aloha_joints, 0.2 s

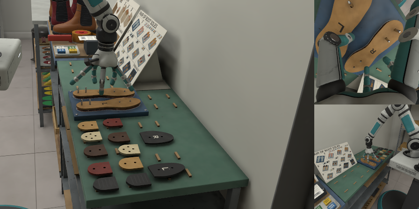R joints -18 26 121 2 37 -67, 468 137 70, -6 0 -100, 12 99 -1, 100, tips 0 -58 147, 113 -37 129, 34 46 147, -34 48 147, -113 -37 129. Torso joints 719. Base. Camera 393 -1233 641, 19 89 -42, 98 -18 8
[-0.310, 0.445, 2.112, 0.035, 0.638, -1.167, 0.63, 0.000, -0.058, 0.147, 0.113, -0.037, 0.129, 0.034, 0.046, 0.147, -0.034, 0.048, 0.147, -0.113, -0.037, 0.129, 0.719, 0.000, 0.000, 0.000]

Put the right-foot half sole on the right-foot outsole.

[-0.208, 0.455, 2.079, 0.024, 0.659, -1.111, 0.63, 0.000, -0.058, 0.147, 0.113, -0.037, 0.129, 0.034, 0.047, 0.147, -0.034, 0.048, 0.147, -0.112, -0.036, 0.130, 0.719, 0.000, 0.000, 0.000]
